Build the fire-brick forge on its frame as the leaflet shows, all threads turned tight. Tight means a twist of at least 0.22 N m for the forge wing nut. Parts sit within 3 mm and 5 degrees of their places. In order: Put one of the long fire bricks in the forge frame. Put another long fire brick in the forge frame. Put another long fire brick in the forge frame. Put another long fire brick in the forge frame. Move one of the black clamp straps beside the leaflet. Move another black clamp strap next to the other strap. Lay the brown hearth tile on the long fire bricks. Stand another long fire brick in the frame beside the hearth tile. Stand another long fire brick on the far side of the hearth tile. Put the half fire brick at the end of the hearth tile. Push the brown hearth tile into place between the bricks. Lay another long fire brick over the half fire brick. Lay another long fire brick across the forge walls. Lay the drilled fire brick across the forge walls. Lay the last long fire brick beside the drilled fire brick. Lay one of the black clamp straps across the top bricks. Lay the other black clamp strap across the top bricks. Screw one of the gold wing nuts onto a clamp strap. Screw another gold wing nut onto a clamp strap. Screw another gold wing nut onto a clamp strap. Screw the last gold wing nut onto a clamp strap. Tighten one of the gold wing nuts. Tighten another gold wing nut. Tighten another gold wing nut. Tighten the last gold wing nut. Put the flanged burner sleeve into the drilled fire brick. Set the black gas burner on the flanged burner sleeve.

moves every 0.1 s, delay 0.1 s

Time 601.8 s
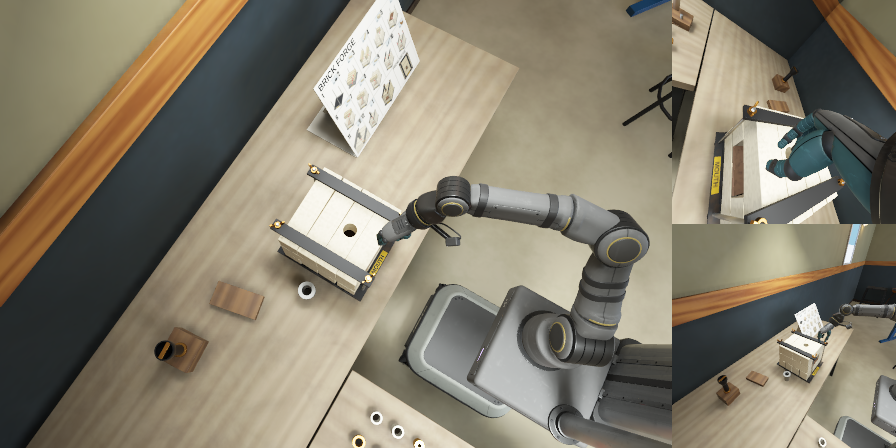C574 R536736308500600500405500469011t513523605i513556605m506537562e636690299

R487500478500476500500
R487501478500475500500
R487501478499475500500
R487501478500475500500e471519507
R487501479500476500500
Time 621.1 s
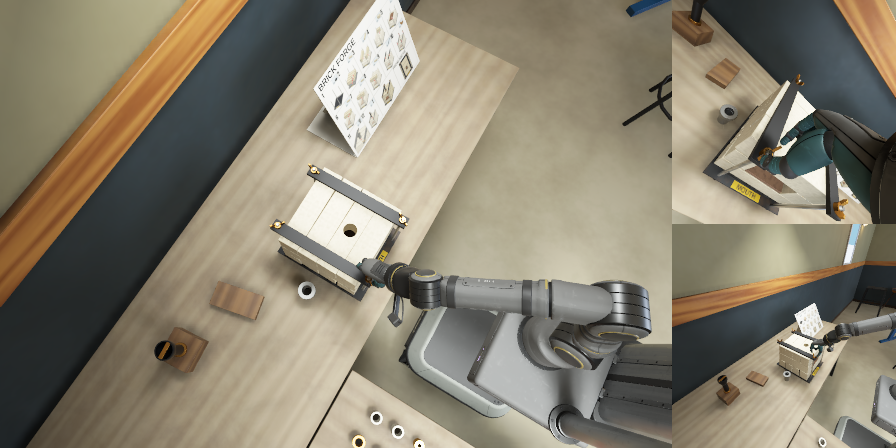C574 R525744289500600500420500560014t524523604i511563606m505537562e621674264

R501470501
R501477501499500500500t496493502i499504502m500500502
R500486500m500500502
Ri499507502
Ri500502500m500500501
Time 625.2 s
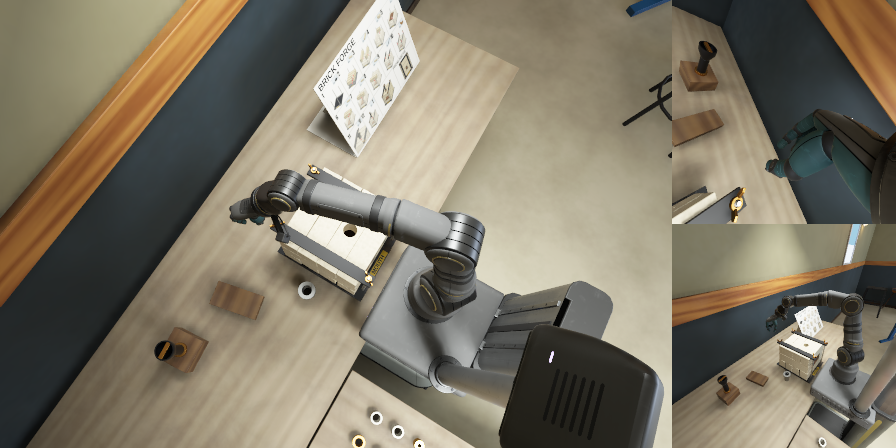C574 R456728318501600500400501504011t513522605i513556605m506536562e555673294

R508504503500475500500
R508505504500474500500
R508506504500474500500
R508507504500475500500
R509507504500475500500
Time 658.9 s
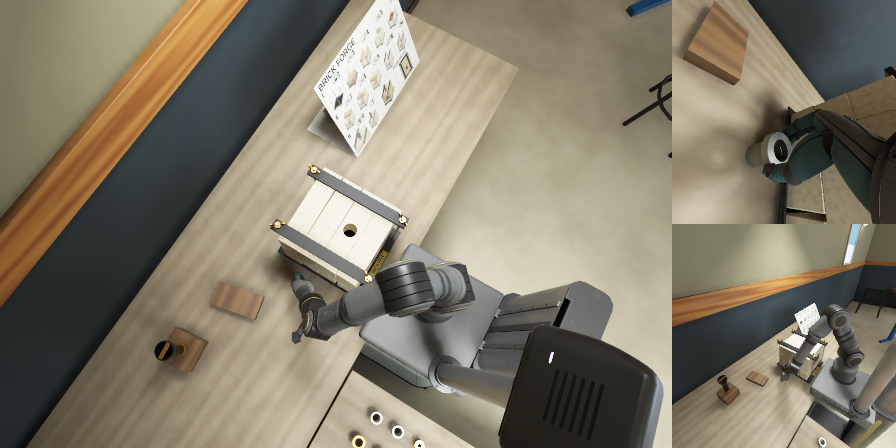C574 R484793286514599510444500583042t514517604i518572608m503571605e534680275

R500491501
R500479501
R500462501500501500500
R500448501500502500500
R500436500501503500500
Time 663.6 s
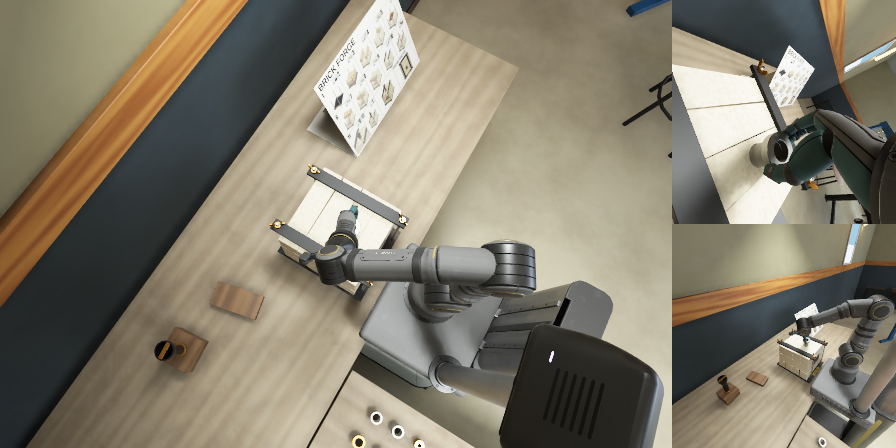C574 R513743318518598507516490598042t513517604i517572607m503571605e576671281

R500507504494500501500
R500511505492500501500
R500513504493500501500
R500514503
R500514502
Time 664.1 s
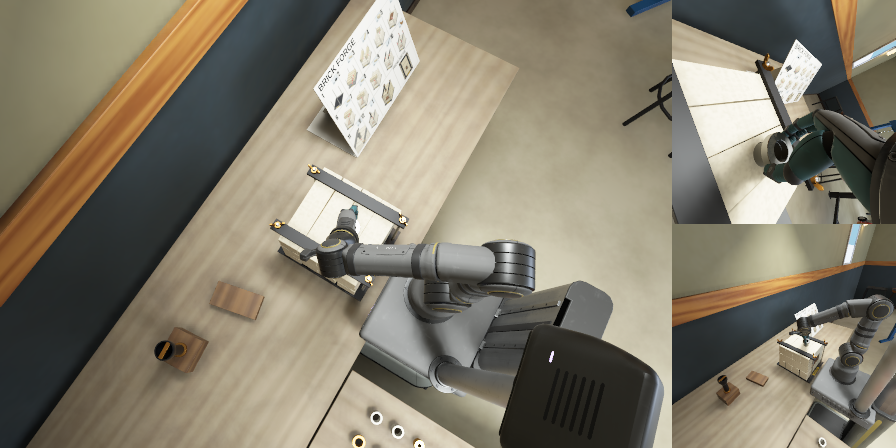C574 R513746319517599500516497599042t513517604i516573607m503571605e575671281

R500513501
R499512501
R499510501
R499507501
hold
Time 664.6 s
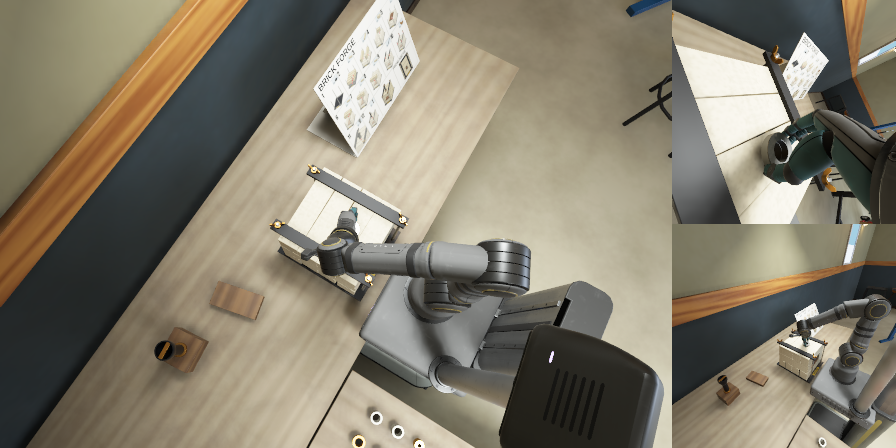C574 R513751319517599498516499599042t512517604i516572607m503571605e573671282

hold
hold
R499499501
hold
hold
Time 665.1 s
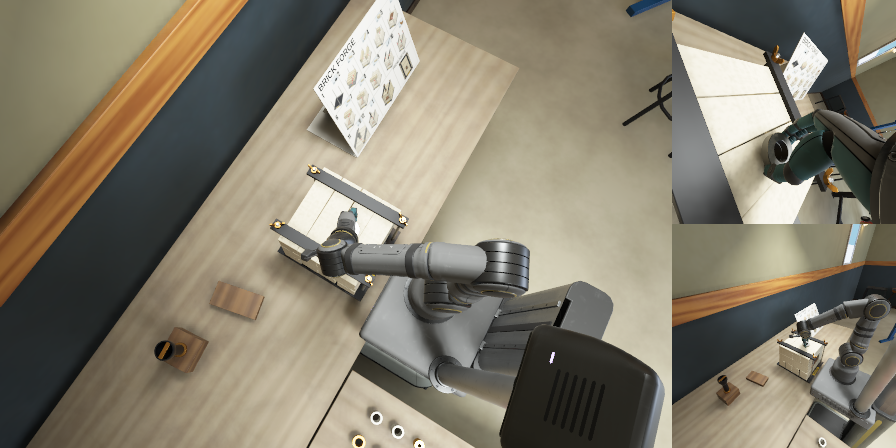C574 R513752319517599499516498599042t512517604i516572607m503571605e573670282

R499499501500500500500
hold
hold
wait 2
R500500501t500517496i501494500m501488497
Rt500505499i500498500m500496499
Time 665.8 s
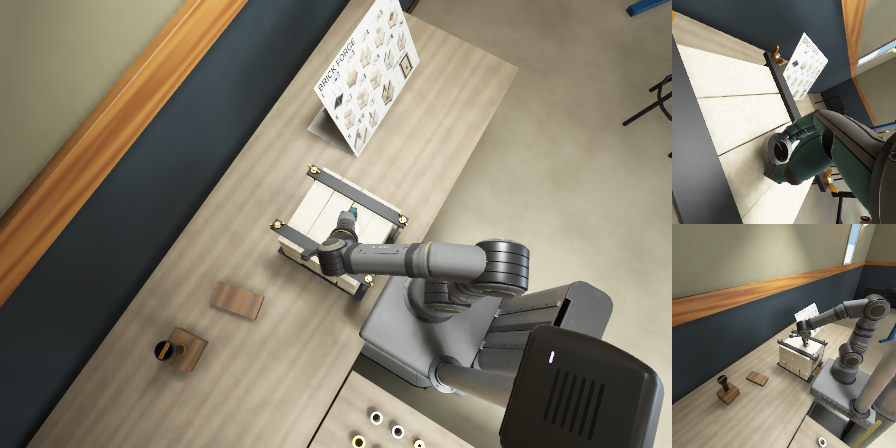C574 R513751319517599499516498599042t512517604i516572607m503571605e573671282

Rt500499500i500501500m500501500
Rt500499500i499502500m500501500
Rt500499500i500502500m500502500
Rt500498500i500503501m500502500
Rt500492500i500508500m500506500
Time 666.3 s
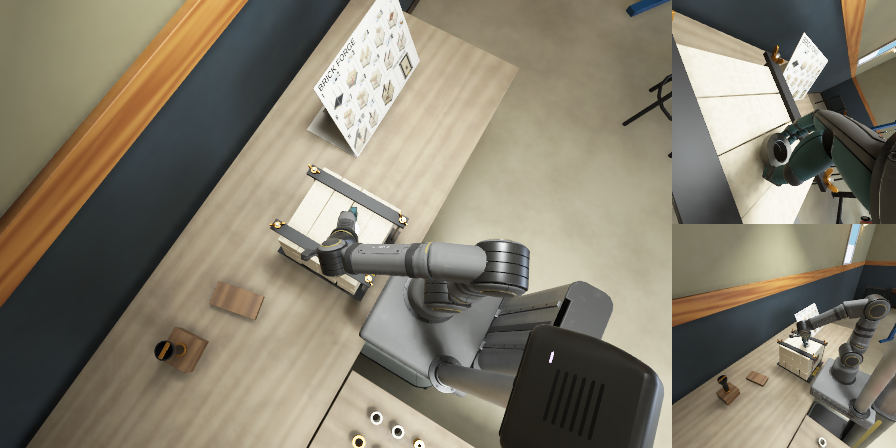C574 R513752319517599499516498599047t512514604i516575607m503573605e573671282

Rt501482500i501510498m500510500
Rt501485500i501509498m501507500
Ri501507498
Ri501506498
Ri501503499
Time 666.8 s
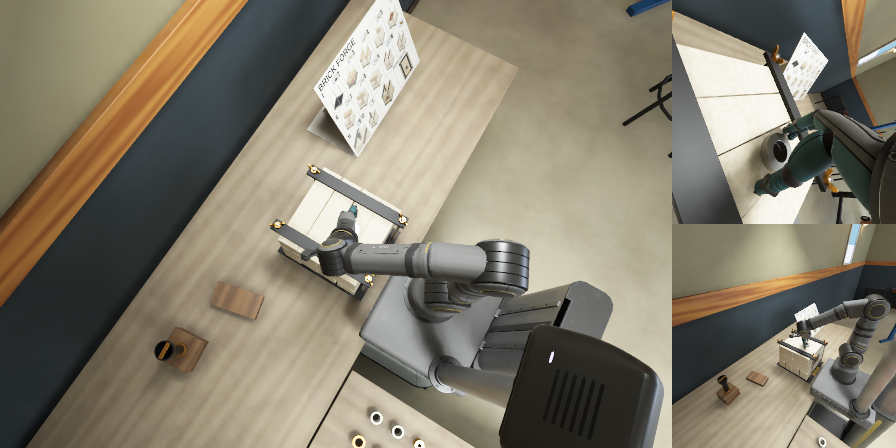C574 R513751319517599499516498599073t512498605i517585606m503582605e573671282

Ri501501500
R500497501499500500500i501500500
R500494501i500499500
R500487501i500497500
R499481500499499500500i500497500
R493474496500495500500
R485470491500490500500
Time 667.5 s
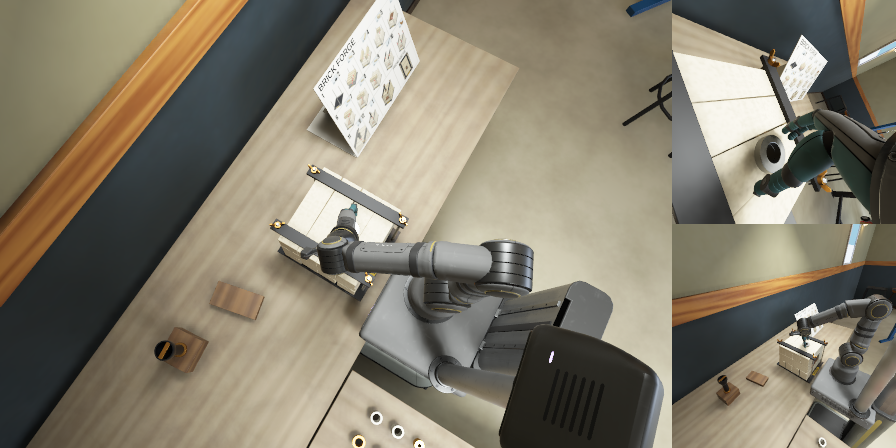C574 R513747319517599498516499599072t513497605i518582606m504582605e574671281

R474474485500484500500
R465480480500479501500
R460487476500476501500
R457491474500474502500
R456495472500474502500
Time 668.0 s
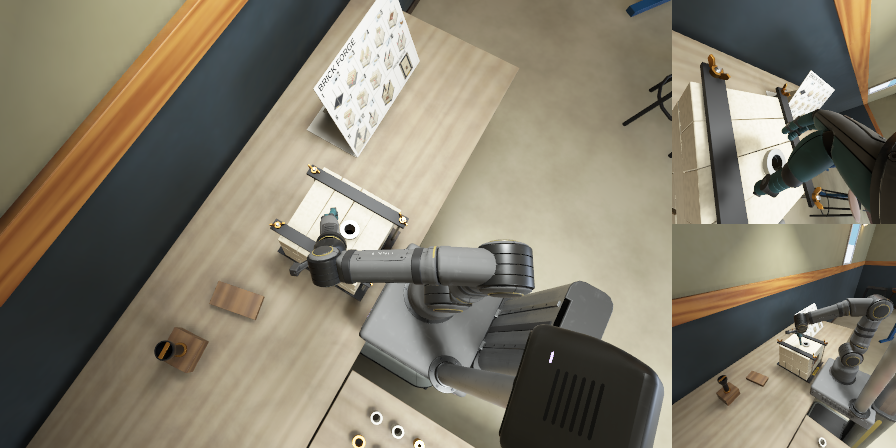C574 R501739312516599502491499600072t513497605i518582606m504582605e575671281

R455497470500474502500
R455499469500474503500
R454501468500474503500
R454502468500474504500
R454503467500474504500
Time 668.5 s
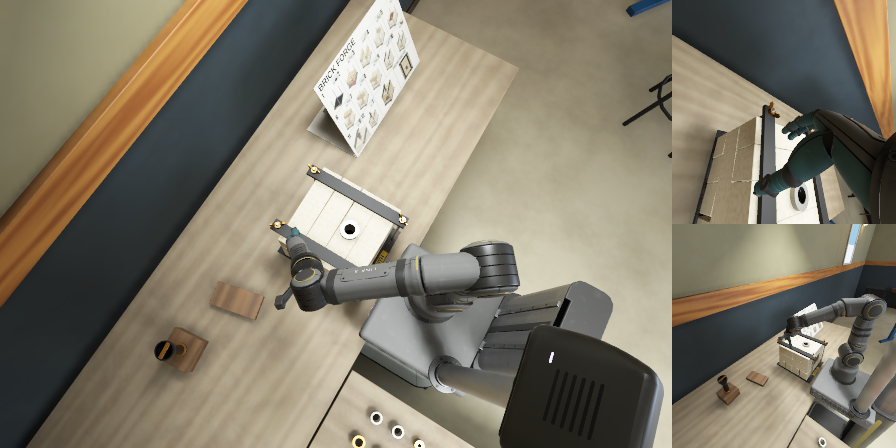C574 R483738300511599508457498590072t513497605i518582606m504582605e568670281

R453503467500474504500
R453503467500474504500
R454503467500474503500
R454503468499474503500
R454503468499473504500
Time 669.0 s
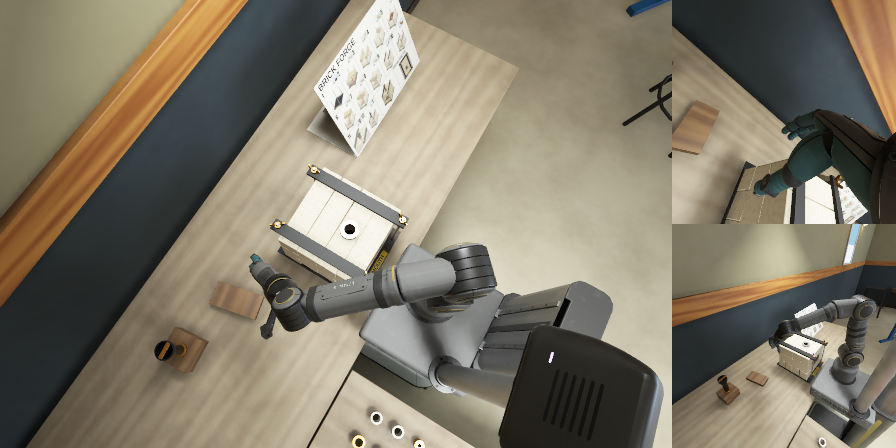C574 R464739287504599511428495569072t513497605i518582606m504582605e558671280

R453503468498473504500
R453503468498474504500
R453503468498474503500
R453503469498474503500
R453503468498474504500
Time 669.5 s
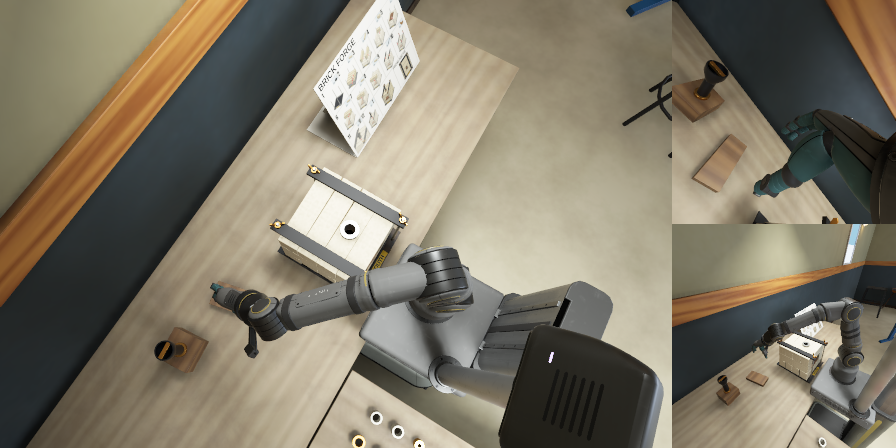C574 R445740274496600509408493539072t513497605i518582606m504582605e547674279

R453503469497474504500
R453504469497474503500
R452505470497474503500
R451508470497474503500
R450511470497474504500
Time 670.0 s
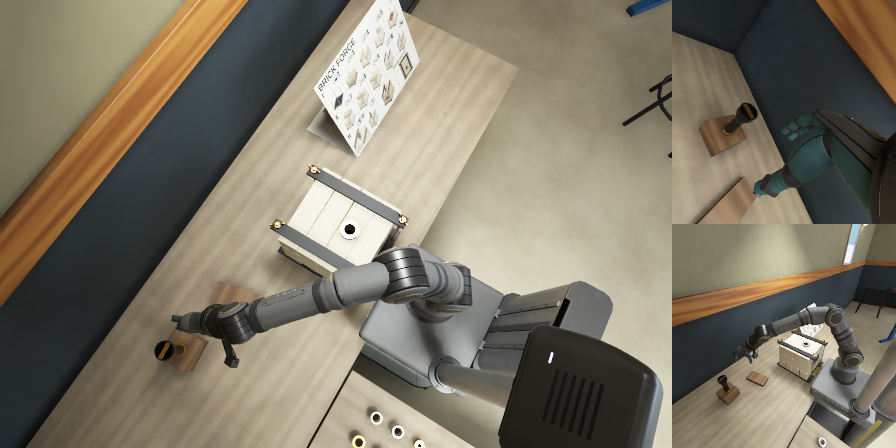C574 R426742260490599504401490505072t513497605i518582606m504582605e533681280

R448516471497474504500
R447524474497475504500
R449532479497478505500
R459537486497484504500
R472535492498489504500
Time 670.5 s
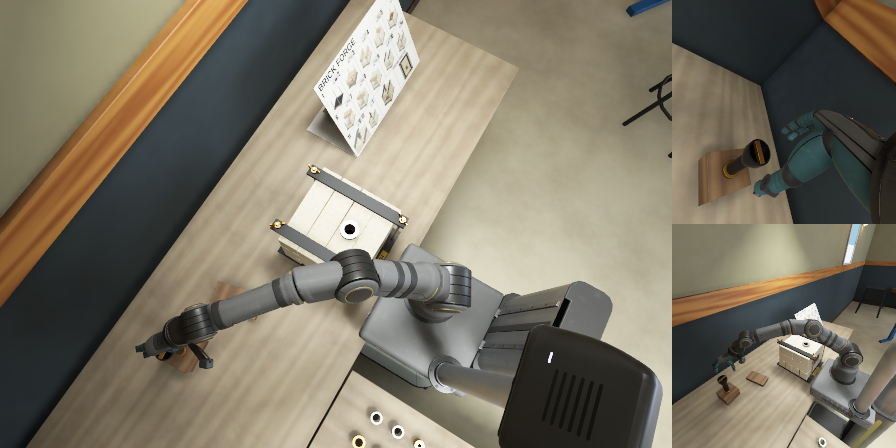C574 R405750249486599496405485472072t513497605i518582606m504582605e513700283

R485525498
R494513500
hold
hold
hold
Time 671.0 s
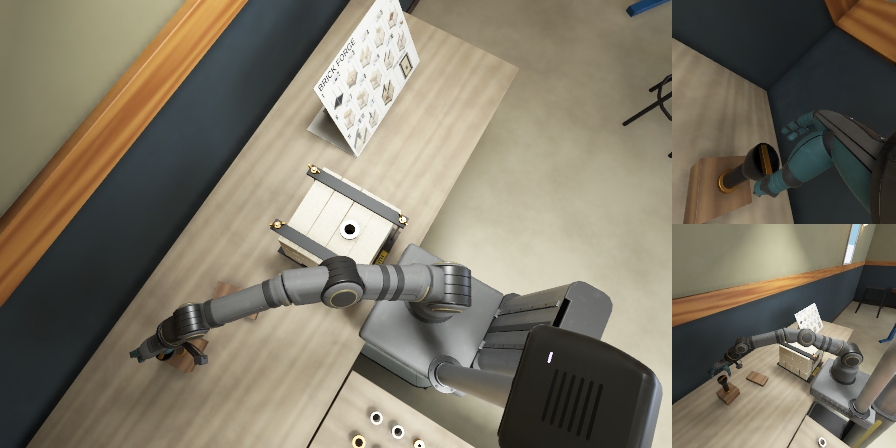C574 R400758247484598494408482465072t513497605i518582606m504582605e506713282

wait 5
R501507500t500503500i500498500m500497500
R502516500t500505500i500496500m500495500
R502521500i500496500m500495500
R501520501t500504500i500496500m500495500
R501514501t500504500i500496500m500495500
